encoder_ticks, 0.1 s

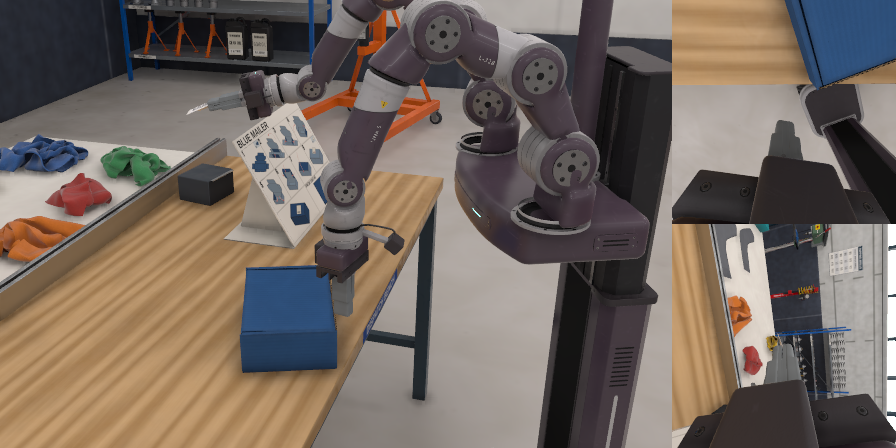R joints 21 25 26 97 -19 -47 -80, 638 -354 380, 97 -12 -21, 21 -2 98, 0. L joints 2 24 30 103 -1 23 -36, 413 202 169, 0 0 -100, -57 -82 0, 0. Torso joints 796. Base. Camera 536 1307 821, -9 -91 -41, -99 10 -1
2288,2328,2340,3153,1828,1518,1140,0,2071,2319,2394,3215,2041,2313,1637,0,796,0,0,2048

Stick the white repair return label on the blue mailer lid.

2300,2332,2342,3157,1758,1501,1164,0,2062,2324,2393,3210,2040,2316,1618,1,796,0,0,2048
